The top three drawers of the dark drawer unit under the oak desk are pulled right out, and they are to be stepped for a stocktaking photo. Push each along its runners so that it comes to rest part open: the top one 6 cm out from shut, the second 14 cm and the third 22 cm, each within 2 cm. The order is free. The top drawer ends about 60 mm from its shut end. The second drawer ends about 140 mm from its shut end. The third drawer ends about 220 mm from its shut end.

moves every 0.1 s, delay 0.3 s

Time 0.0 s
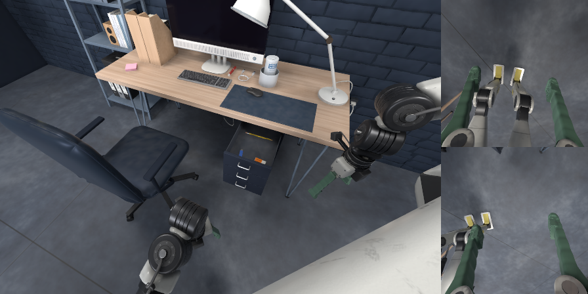C551 R593648325500600500593500537124e646522309 L481680288500600500593500537124e443632209

hold
Re499497501
Re494491505
Re490487508
Re491487507
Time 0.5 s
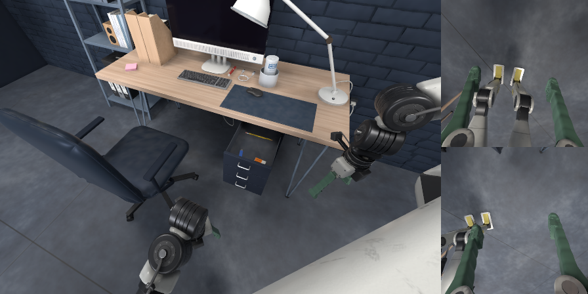C551 R592648325500600500593500537124e646522309 L481680288500600500593500537124e443632209

R498502501501500501500
R497504504503500503500
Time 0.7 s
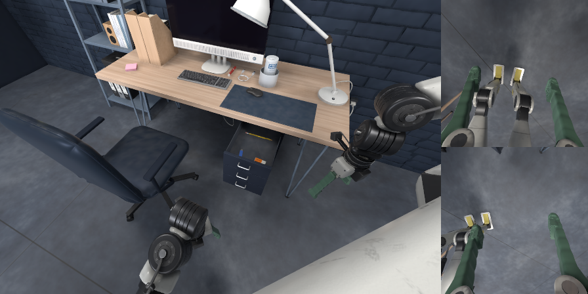C551 R592648325500600500593500537124e644519311 L481680288500600500593500537124e443632209

R494509506507500506500
R489513510511500509500e526530473
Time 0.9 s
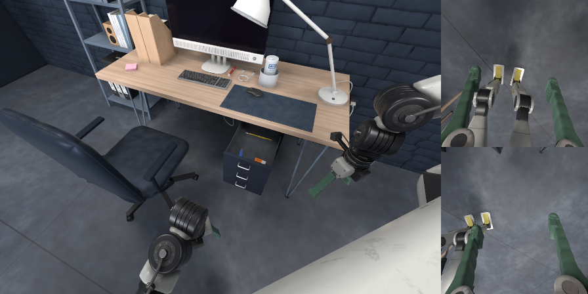C551 R592649326500600500593500537124e643518312 L481681288500600500593500537124e443632209

R484516513514501511500e529540465
R482517514515502511500e529548459
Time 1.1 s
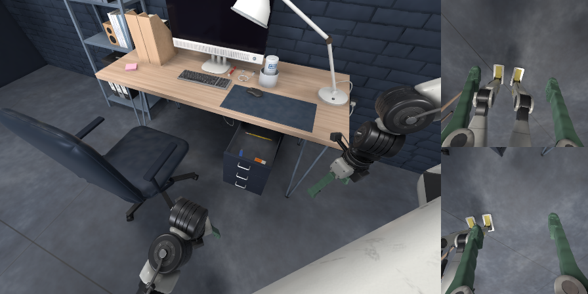C551 R591651327496600505593502538124e646521308 L481681288500600500593500537124e444632209

R478517513515502510500e525557454
R474515512514502508500e517559460
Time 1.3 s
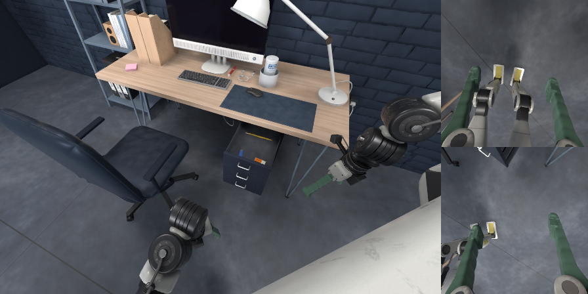C551 R588654330488598515593506537124e652529302 L481681288500600500593500537124e443632209

R473515511513503507500e508558465
R467515514513504505500e500565470
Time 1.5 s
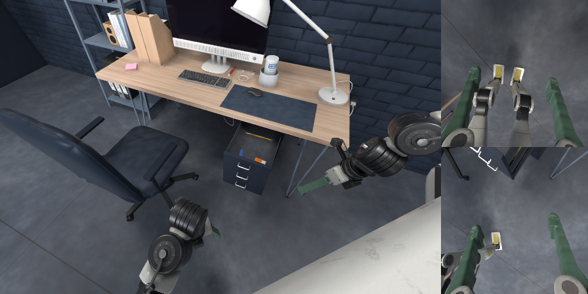C551 R585656332482596523593508537124e655534297 L481680288500600500593500537124e443632209

R468515512510505503500e492562479
R466513515509505502500e485555488
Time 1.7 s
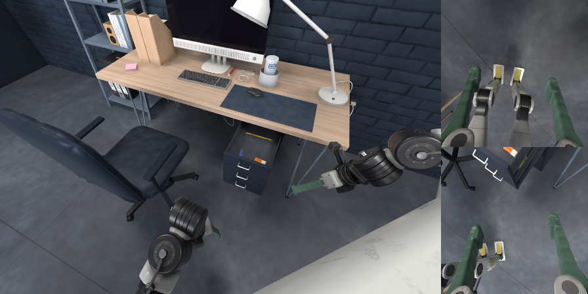C551 R578660335476591534593510536124e660552285 L481680288500600500593500537124e443632209

R462516517509506501500e477557494
R458518520509506500500e470560497
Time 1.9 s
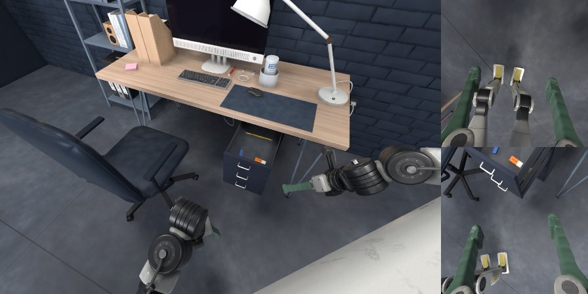C551 R573663337476588540593510534124e659560282 L481680288500600500593500537124e443632209

R458517519508506499500e465559495
R461515519508506499500
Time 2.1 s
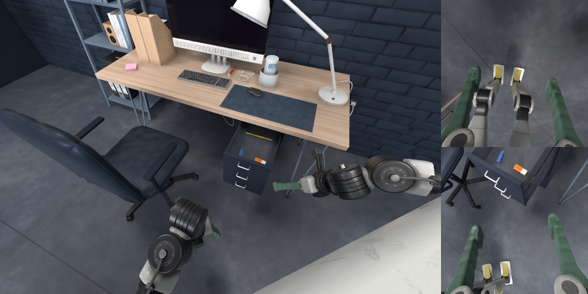C551 R563667341477584549595508530124e653579279 L481680288500600500593500537124e443632209

R465514518507506499500e460550489
R469514516506505499500e460542496
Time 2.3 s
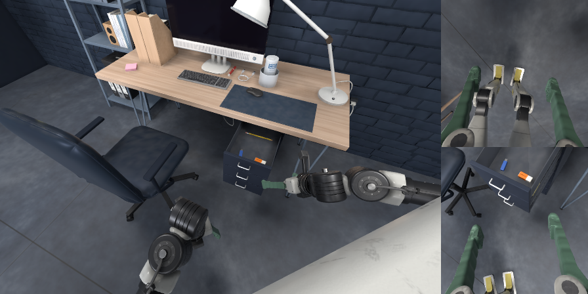C551 R554671345480582554596506526124e646592279 L481680288500600500593500537124e443632209

R470513516507505499500
R469514517507506499500
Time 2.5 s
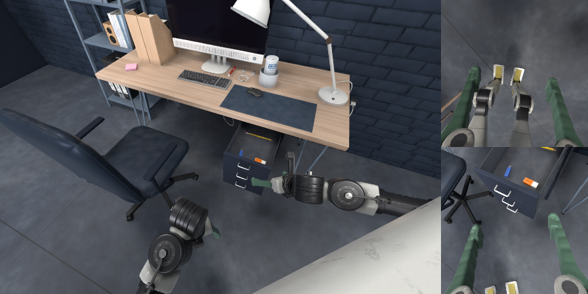C551 R545674349483579559597504522124e637603277 L481681288500600500593500537124e443632209

R468514518507506499500
R472512515506505499500
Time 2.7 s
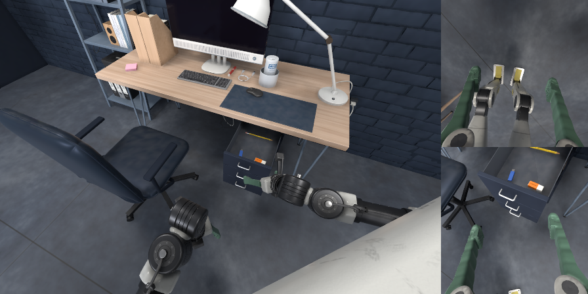C551 R540676352485577562598503520124e632607276 L481680288500600500593500537124e443632209

R481508511505503499500
R490504506
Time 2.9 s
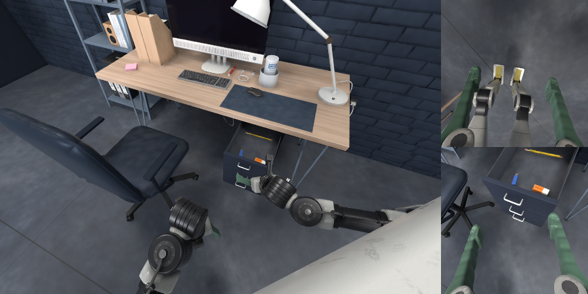C551 R531680356489574567599501515124e617616281 L481680288500600500593500537124e443632209

R497502502501501500500
hold
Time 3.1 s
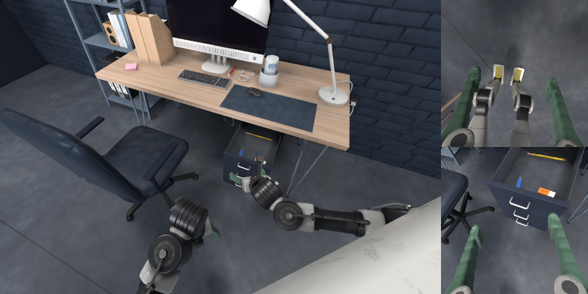C551 R527682358491571570599500513124e610619283 L481680288500600500593500537124e444632209

hold
hold
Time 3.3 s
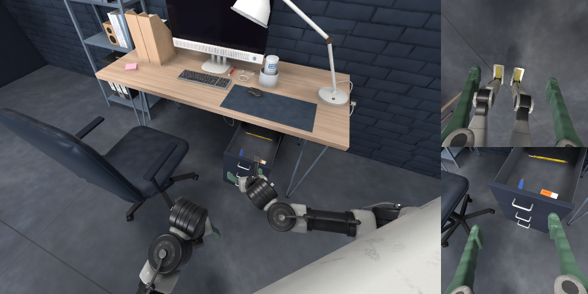C551 R525682359491571570599500512124e608620283 L481680288500600500593500537124e443632209

hold
hold
R501500500
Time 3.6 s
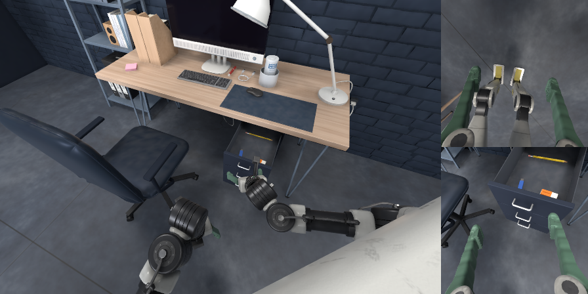C551 R526682359492571570599500512124e608620283 L481680288500600500593500537124e443632209

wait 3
R501504500e499506494 L500503499
R501511499499500500500e495518482 L501510498e499509500
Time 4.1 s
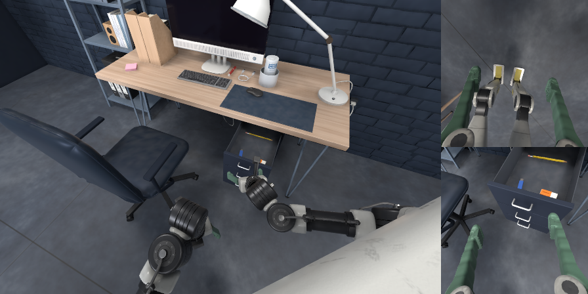C551 R526682359492571570599500512124e608620283 L481680288500600500593500537124e443632209

R500519497e491530474 L501518498499500500500e498517501
R500524498e488535472 L500524499e497521501
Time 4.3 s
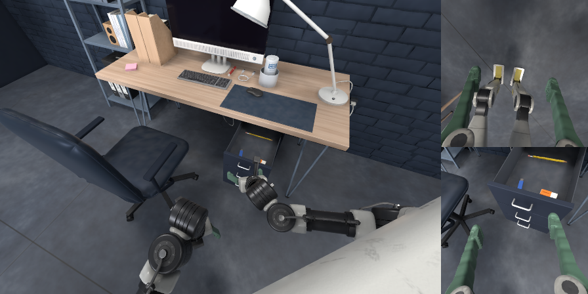C551 R526682359492571570599500512124e608620282 L481680288500600500593500537124e443632209

R500527500e487534474 L499526500e496522501
R500524501e488530478 L500524500e496521500
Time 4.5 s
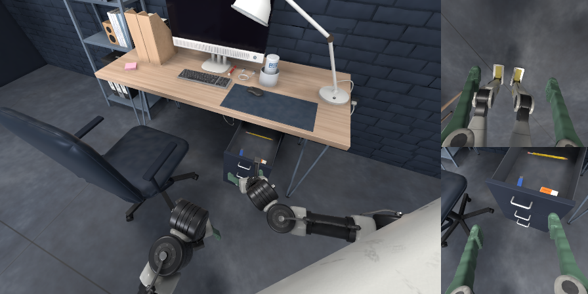C551 R526683358492572569599500512124e608620279 L481681287500600500593500537124e444631208

R500520500e490527483 L500521500e497520501
R500517500e491525486 L500518501e497520501
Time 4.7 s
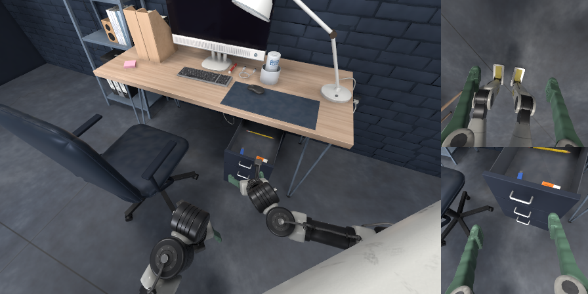C551 R527684356492572569599500512124e606623271 L482682285500600499593500537124e444631207

R500518501e490525486 L499518501e497520501
R500519502e488525484 L499520501e497520501
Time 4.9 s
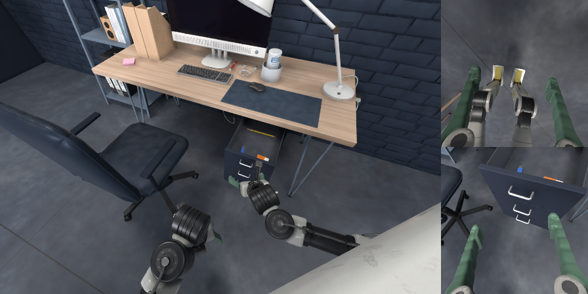C551 R528684355492572569599500512124e604625265 L483682284500600499593500537124e443631206

R499519501e487525483 L500520501e497520501
R499516501501500500500e485525482 L500516501501500500500e497520502
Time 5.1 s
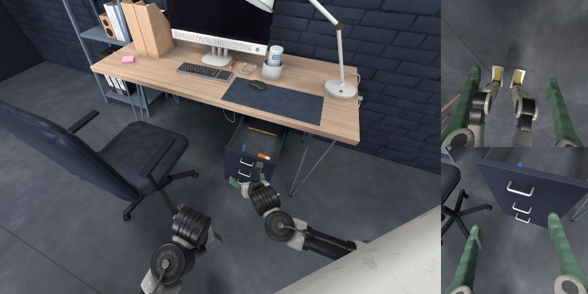C551 R528684354492571569599500512124e603626261 L483682283500600499593500537124e443631205

R500510502e485522482 L499510501e497518502
R500503501e487513485 L499504501e498509502
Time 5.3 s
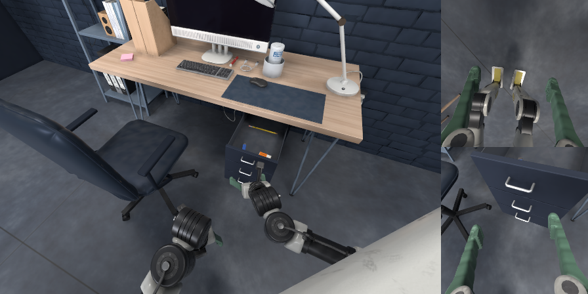C551 R528684353492571569599500512124e601627256 L483682282500600499593500537124e443631204

Re492503492
hold
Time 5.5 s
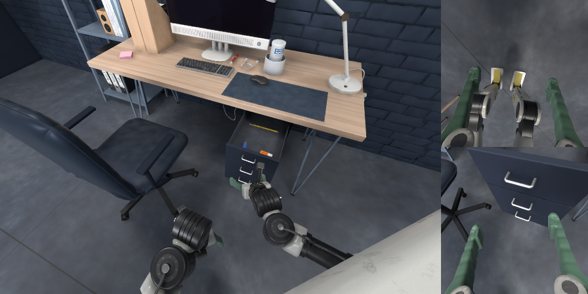C551 R529683352492571570599500512124e598628252 L483680281500600500593500537124e443631204

hold
hold
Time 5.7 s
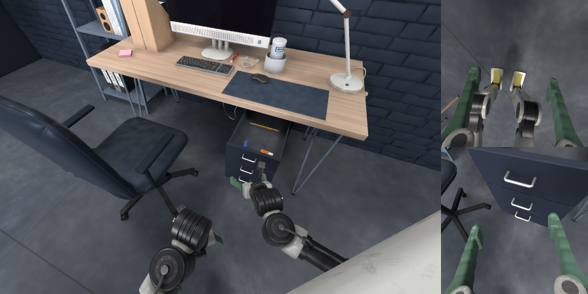C551 R529681352491571570599500512124e596630248 L483679281500600500593500537124e442632204

R503501507
R506500514
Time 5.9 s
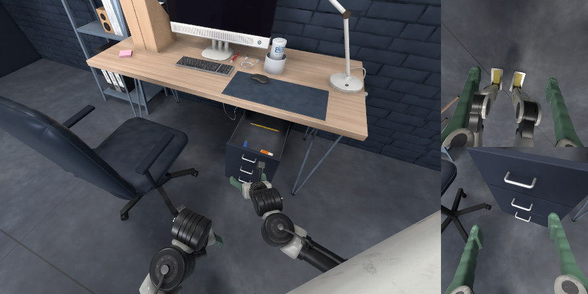C551 R529681352492571570599500512124e595630247 L483680281500600500593500537124e442632204

R509500523
R511500527
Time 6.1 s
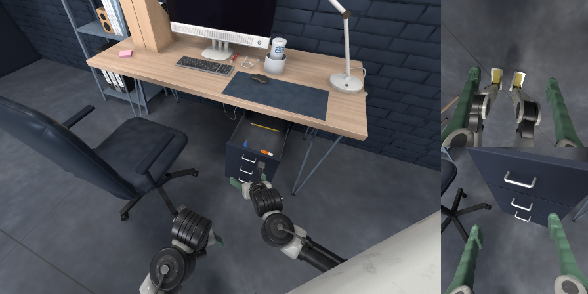C551 R529682353492571570599500512124e595630248 L483680282500600500593500537124e442632204

R511500525
R510500522
